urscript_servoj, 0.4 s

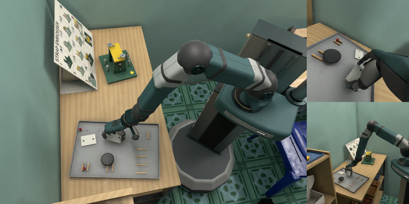R joints 52 54 108 -20 16, 425 -430 46, 15 7 -99, 42 -91 0, 43, tips 15 8 125, 15 87 125, 7 45 63. Torso joints 719. Base. Camera 705 -148 1083, -46 -19 -87, -51 86 8
servoj([0.9096, 0.9366, 1.8879, -0.3481, 0.2802])
rq_move(141)
set_thumb([0.015, 0.008, 0.125])
set_index([0.015, 0.087, 0.125])
set_middle([0.007, 0.045, 0.063])
set_torso([0.719])
set_base([0.000, 0.000, 0.0000])

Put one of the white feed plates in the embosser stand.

servoj([0.9242, 0.9311, 1.8895, -0.3429, 0.2827])
rq_move(180)
set_thumb([0.015, 0.016, 0.124])
set_index([0.016, 0.078, 0.125])
set_middle([0.007, 0.045, 0.064])
set_base([0.000, 0.000, -0.0001])
